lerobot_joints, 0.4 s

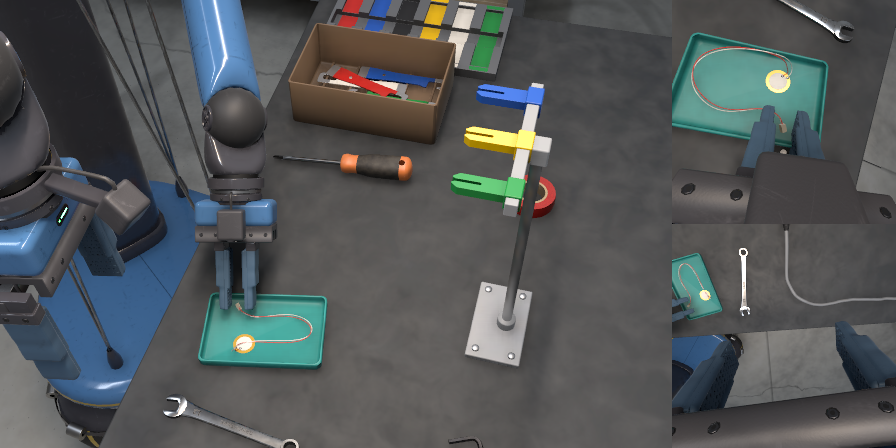R joints 0 42 77 0 -111 135, 679 -216 344, 15 0 -99, 70 -70 10, 94. L joints -24 7 63 23 -27 -32, 535 -32 24, 55 -45 -70, -63 -78 0, 20. Torso joints 820. Camera 1115 -251 903, -53 34 -78, 59 80 -5
{"right_j1.pos": 0.1, "right_j2.pos": 42.3, "right_j3.pos": 77.3, "right_j4.pos": 0.1, "right_j5.pos": -111.2, "right_j6.pos": 134.8, "right_grip.pos": 100, "left_j1.pos": -24.0, "left_j2.pos": 6.6, "left_j3.pos": 62.9, "left_j4.pos": 23.5, "left_j5.pos": -27.1, "left_j6.pos": -31.7, "left_grip.pos": 21, "t1.pos": 819.9}

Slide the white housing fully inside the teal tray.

{"right_j1.pos": 0.1, "right_j2.pos": 42.3, "right_j3.pos": 77.3, "right_j4.pos": 0.1, "right_j5.pos": -111.2, "right_j6.pos": 134.8, "right_grip.pos": 100, "left_j1.pos": -24.0, "left_j2.pos": 6.4, "left_j3.pos": 63.8, "left_j4.pos": 23.0, "left_j5.pos": -27.7, "left_j6.pos": -31.1, "left_grip.pos": 21, "t1.pos": 819.9}
